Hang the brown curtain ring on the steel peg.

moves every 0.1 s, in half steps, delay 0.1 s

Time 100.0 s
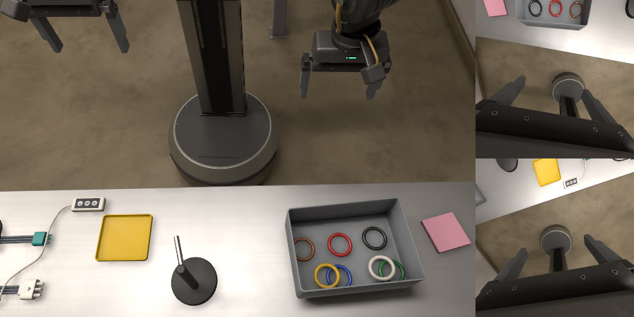C560 R430609367500600500400500506110e385538410 L539632356500600500400500506110e572549407

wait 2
R500498500 L500506500
Re504504506 L500512500e500512500
Re507510509 L500518500e500520500
Re510514512 L500522500e499526502
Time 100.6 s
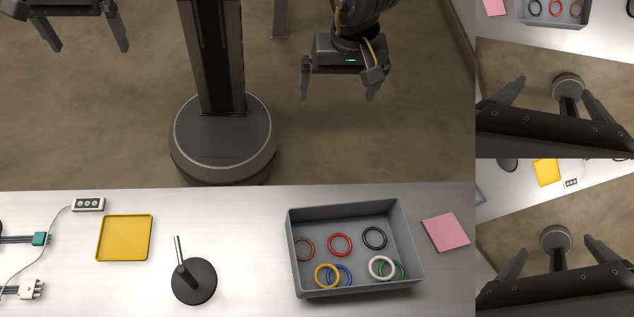C560 R430609367500600500400500506110e385538410 L539634356500600500400500506110e572550407

Re512512513 L500526500e499528502
Re515516516 L499532502e500532500
Re519516519 L499536502e500536500
Re522518521 L500540500e500540500
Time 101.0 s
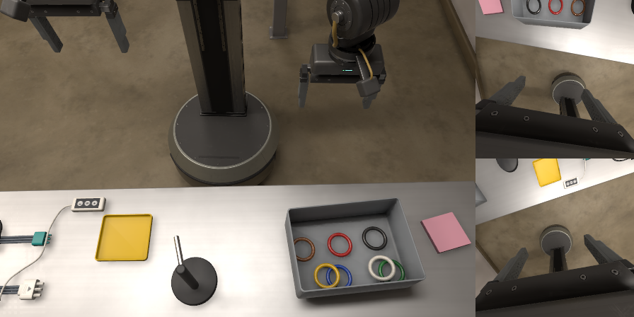C560 R430609367500600500400500506110e388541413 L538640356500600500400500506110e572556407

R500498500e525516524 L500542500e500542500
Re528516527 L500546500e500544500
Re532516529 L500546500e500544500
Re535520527 L500546500e501546498
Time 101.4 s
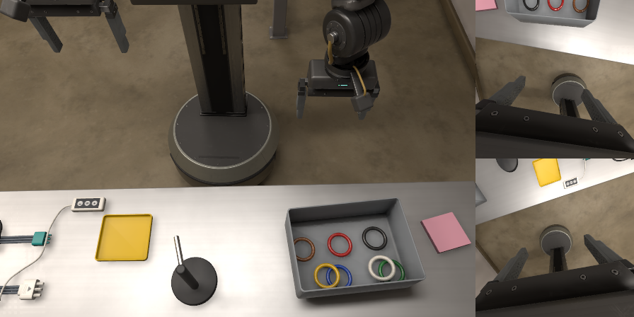C560 R430609367500600500400500506110e393544418 L539649356500600500400500506110e572564407

Re539522527 L499544502e500546500
Re543524528 L500542500e500544500
Re547526528 L500540500e499542502
Re552530527 L500538500e499542502
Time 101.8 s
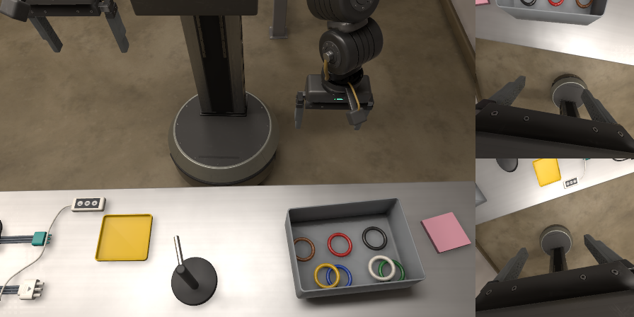C560 R430609367500600500400500506110e400549423 L539658356500600500400500506110e572574407

Re551530525 L500534500e499536502
Re544526520 L500530500e499532502
R500502500e534520517 L500524500e500524500
Re525516513 L499520502e500520500
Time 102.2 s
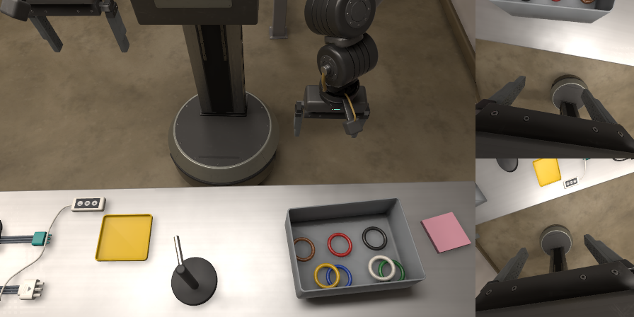C560 R430609367500600500400500506110e410554428 L539665356500600500400500506110e572581407

L497514501e500514500
hold
L500502500
hold
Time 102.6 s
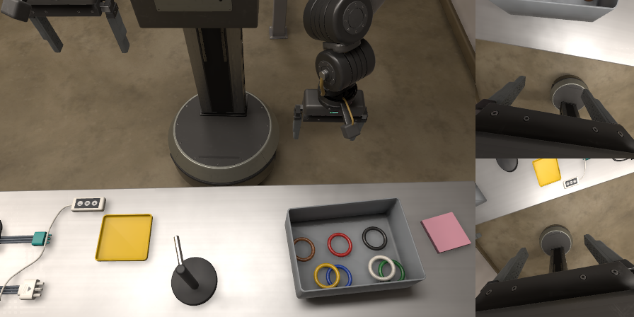C560 R431609367500600500400500506110e414557430 L538667356500600500400500506110e572584407

hold
L499500496498498499497
L499502472491488501500
L499502444483476505500
L498502429479468505500
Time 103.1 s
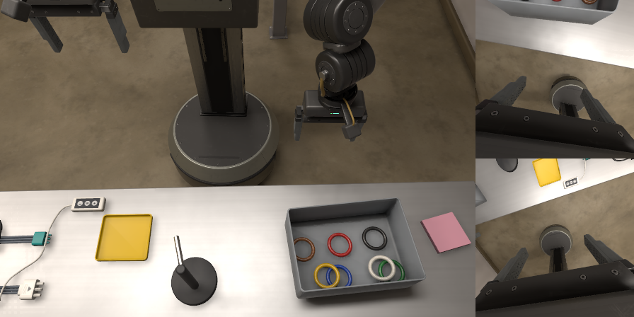C560 R430609367500600500400500506110e414557430 L538667354500600498400500503107e572585407

L499502427479468505495
L499502427477468505500
L499500427477468505497e497528480
L499500427477466505500
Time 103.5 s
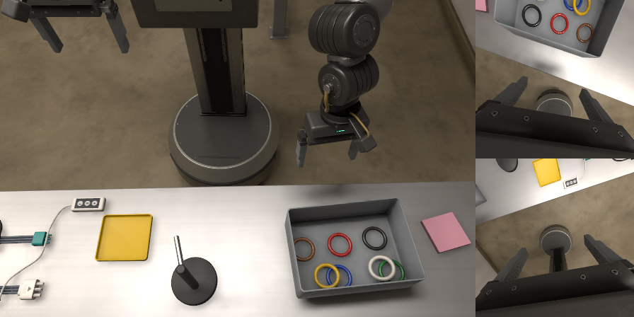C560 R430609367500600500400500506110e414557430 L538668339498599483402495481102e571589403

L499502427477468505500
L499502427477468505500
L500500428477468505495
L500498428477468505500e484536473
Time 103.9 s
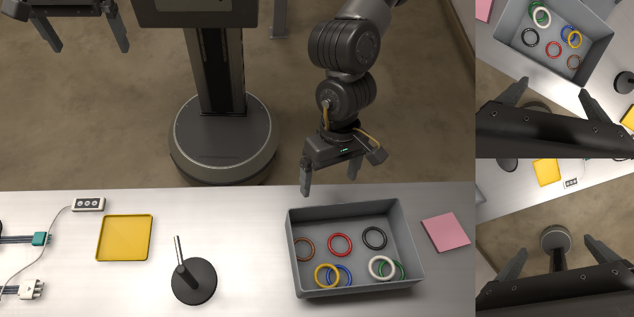C560 R430609367500600500400500506110e414557430 L537668325500595468409487460099e568594399

L499498427475468504497e487558466
L500500428475466504500e487578459
L502502430478468503497e480576461
L503502433482466504500e467572462
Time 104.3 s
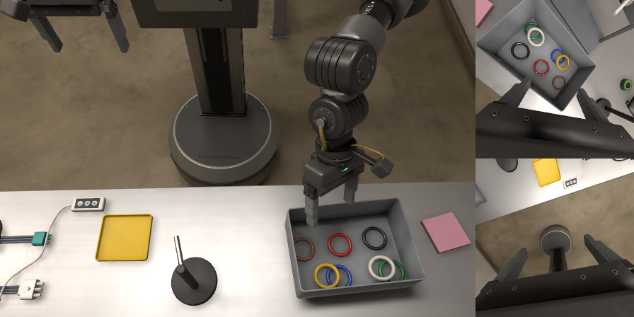C560 R430609367500600500400500506110e414557430 L537668310506589454421476444091e565604392

L503502439485464505497e453562464
L502502452491464507500e446546468
L503504463497462509497e434528470
L502506477504464512500e426510475
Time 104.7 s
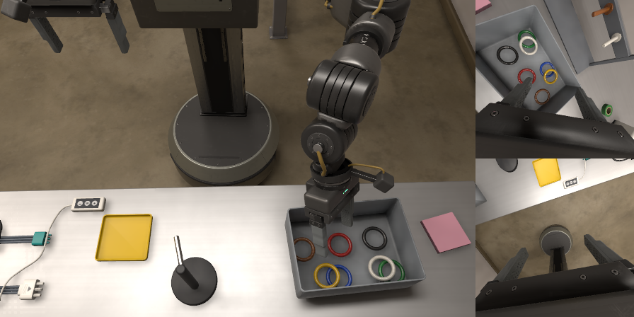C560 R430609367500600500400500506110e414557430 L538668298514585449438467429085e556616385

L500508487508468513500
L498504493505480508500
Le475508493
L500498500e498520495
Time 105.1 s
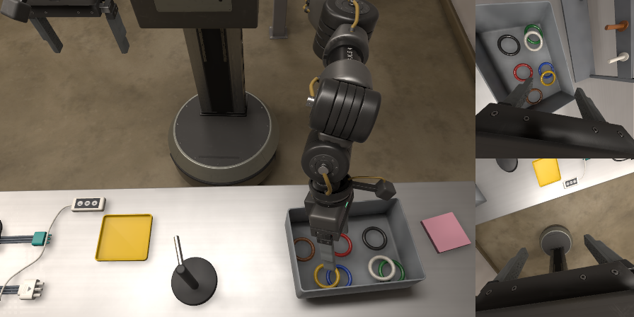C560 R430609367500600500400500506110e414557430 L538670294517588456458466416082e542617382

Le506524496
Le505520498
Le505522498
Le504522495
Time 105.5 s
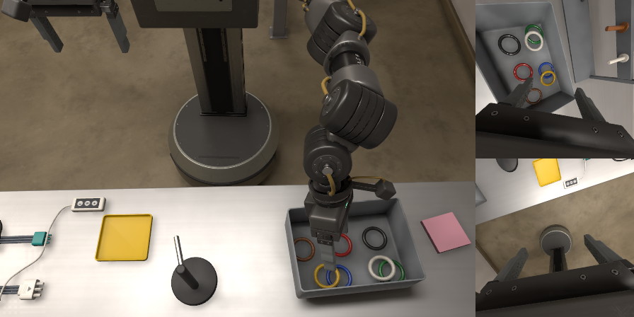C560 R431609367500600500400500506110e414557430 L538670294518588456458466416082e542621381

Le504526495
Le504526499
Le503526497
Le501528496
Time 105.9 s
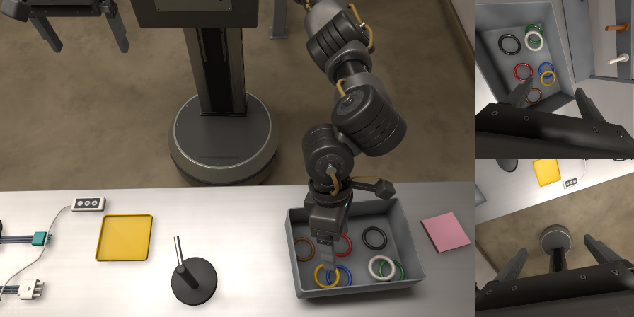C560 R430609367500600500400500506110e414557429 L538670294518588456458466416082e543626380

Le500532500
Le498536499
Le496536499
L500500500e494536500
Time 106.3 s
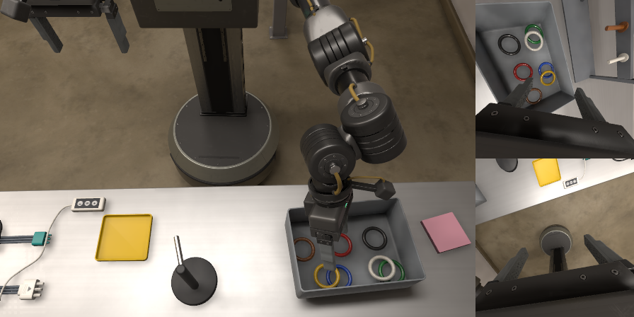C560 R430609367500600500400500506110e414557430 L538670294518588456458466416082e543632380

Le492542497
Le487544500
L500500500500500500497e483550500
L499502502505492504497e485526499
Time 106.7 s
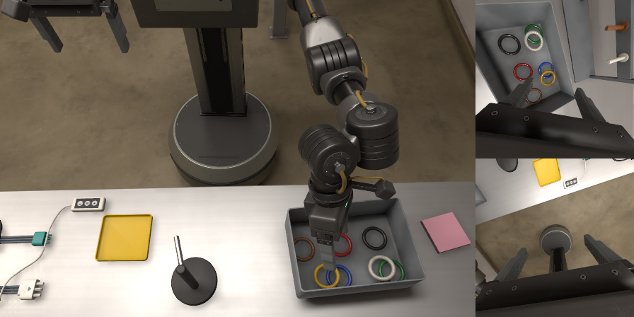C560 R430609367500600500400500506110e414557429 L538670294518588456458466416082e541640380

L500508506512480509496
L501506509517472512500
L499508515520472516500
L498506516521474518500
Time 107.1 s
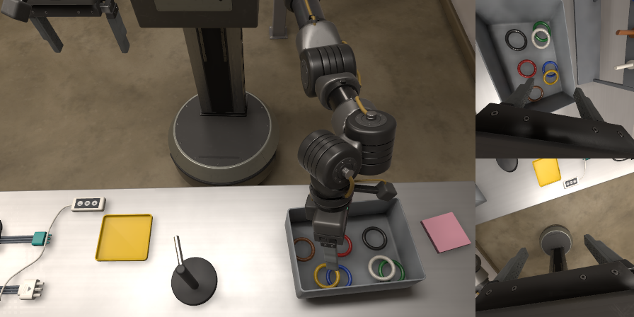C560 R430609367500600500400500506110e414557429 L538671295517592465470471409078e539640380

L500506519523474519496
L499506521524474517500
L499506521524474517500
L497506520522474516500
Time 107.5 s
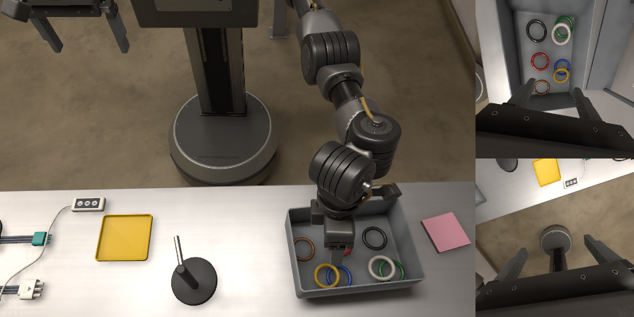C560 R430609367500600500400500506110e414557429 L538672299510598483490484402074e538630379

L497506520522474516500e493484502
L496504516517482512500e493496502
L499502508508490507497e494502498
L500498500501498503497
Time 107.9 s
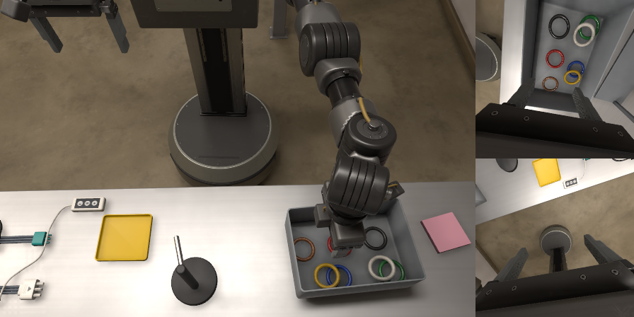C560 R430609367500600500400500506110e414557430 L537674303501600499508499400074e537626379

L500500500500500500497
hold
hold
hold
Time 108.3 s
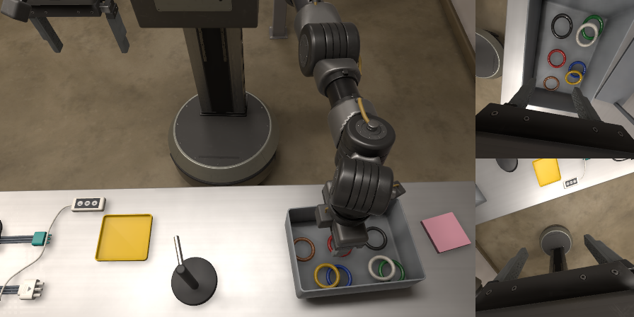C560 R430609367500600500400500506110e414557429 L537674303500600500509500400071e537626379

L474540497e485550495
L449578494e469582493
L440604495e464582493
L449598494e472558501
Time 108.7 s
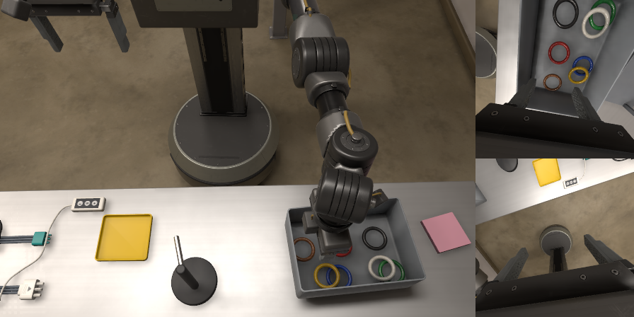C560 R430609367500600500400500506110e414557430 L531683303500600500509500400071e534635379

L469582497e482538502
L487562500e490530503
L497538501e499516502
L500518500
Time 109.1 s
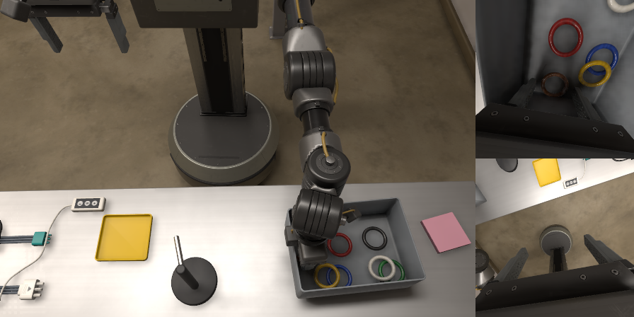C560 R430609367500600500400500506110e414557429 L526699302500600500509500400071e529644379

L501504498
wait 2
L500500500500500500460
L500500500500500500460
L499500502500500500460
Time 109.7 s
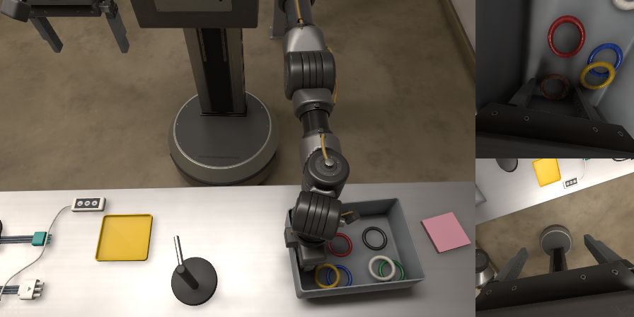C560 R430609367500600500400500506110e414557430 L526700302500600500509500400071e529644379

hold
L500500500500500500460
L500500500500500500490
L500500500500500500490
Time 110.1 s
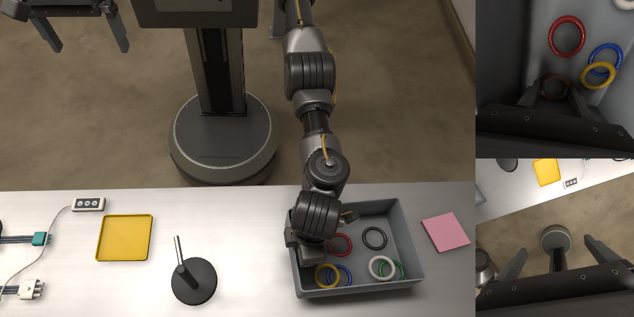C560 R430609367500600500400500506110e414557430 L525700302500600500509500400054e529644379

L500502500500500500490
hold
hold
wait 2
L506470500498500499500
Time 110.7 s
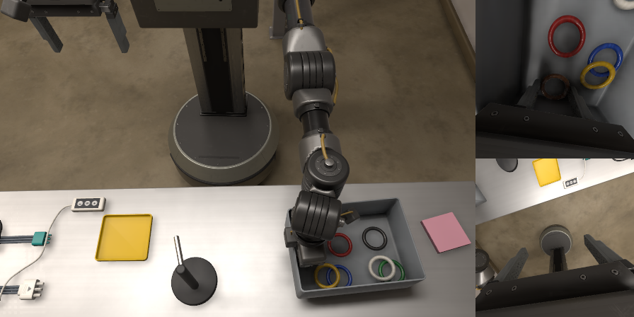C560 R430609367500600500400500506110e414557430 L525700302500600500509500400054e529644379

L511438500495500496500
L516414497487502489500
L513410498478504479500
L510412497473504475500
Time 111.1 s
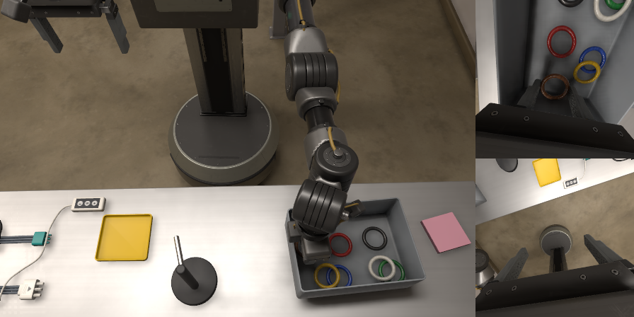C560 R430609367500600500400500506110e414557430 L527690302503600495508495400054e530646379

L504420495472504473500
L495434492472504473500
L484446490472504473500
L476458489471504475500
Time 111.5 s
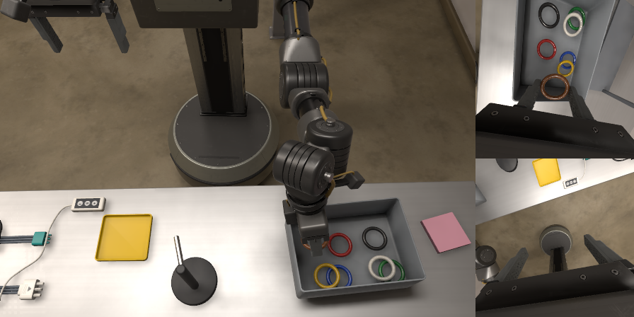C560 R430609367500600500400500506110e414557430 L528674301520595475503474404054e527654381

L471464487471504475500
L462474488471506475500
L454476492470506476500
L444482497470508478500
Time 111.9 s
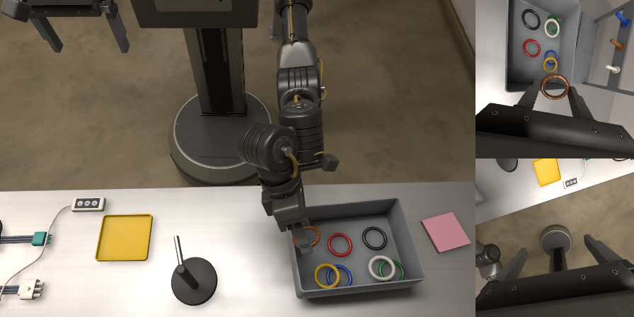C560 R430609367500600500400500506110e414557430 L522666298535582455494454411054e526659382

L435484498466510481500
L423490502466514483500
L417490506467514486500
L407494511469516487500
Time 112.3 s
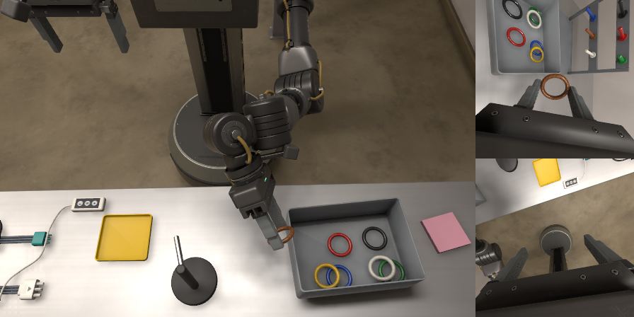C560 R430609367500600500400500506110e414557430 L509663298541564435481436425054e527665383

L402496513466518488500e519496500
L399498515467520490500e523484495
L396498516467520492500e516468491
L396498518467520492500e501452485
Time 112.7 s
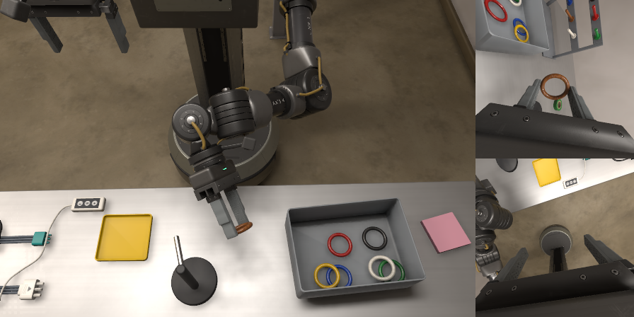C560 R430609367500600500400500506110e414557429 L490662302537543418467423445054e530664383

L393498519467520490500e485440482
L396498518467520490500e467432484
L400498517469518491500e454434486
L438498512481512495500
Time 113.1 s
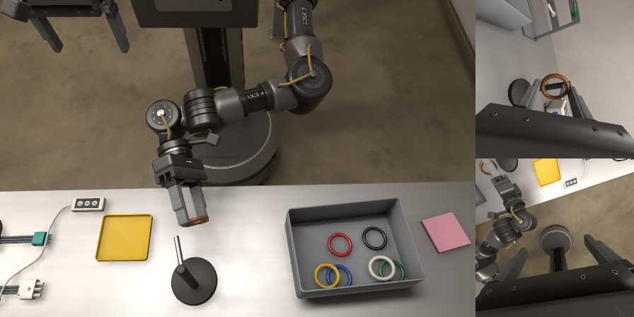C560 R430609367500600500400500506110e414557429 L468662306527520406456415470054e527652380

L475500506492504497500
hold
hold
hold
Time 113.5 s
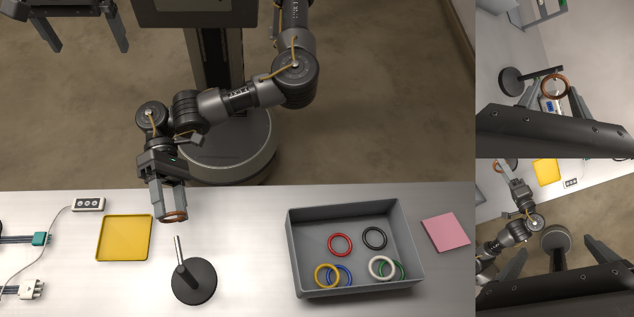C560 R430609367500600500400500506110e414557429 L460662307523511403453414480054e523647379

L504502478
L510506455
L514506443e495506502
L515504448500502500500e496512501
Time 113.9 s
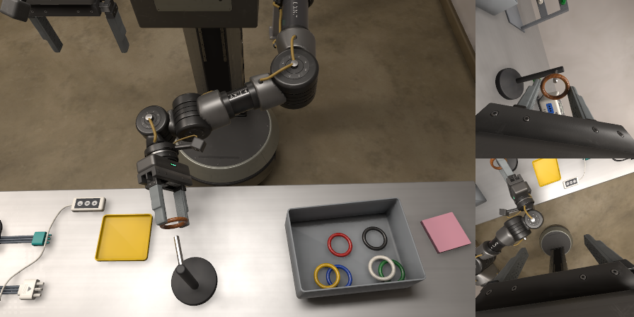C560 R430609367500600500400500506110e414557429 L461663303523511403453414479054e522647379

L515504452
L514506456
L510514467
L508518477
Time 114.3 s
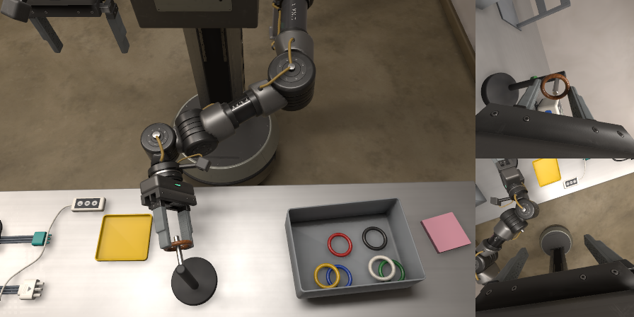C560 R430609367500600500400500506110e414557429 L464664293522511403453414480054e521649380

L504514489
hold
hold
hold
